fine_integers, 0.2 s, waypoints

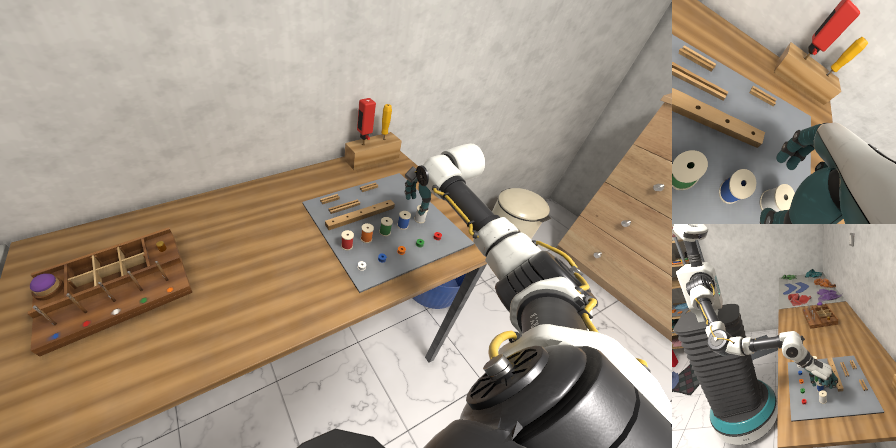R 474 -645 880, 1 0 -100, 92 -38 0, 51, tips 15 14 124, 24 80 125, 6 80 125, -10 40 66, -21 39 60. Base. Head -37 43. Camera 75 -56 1452, 56 -44 -70, -60 -80 2
47392,-64500,87973,26103,17434,72,5131,1535,1367,12449,2359,7997,12537,639,7998,12526,-983,4045,6597,-2126,3904,5957,0,0,0,-6432,7432

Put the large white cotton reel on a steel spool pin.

46727,-66842,87650,26462,16854,-56,5154,1549,1346,12450,2431,7999,12537,637,8040,12501,-988,4045,6597,-2051,3910,5921,-7,-6,-3,-6410,7434
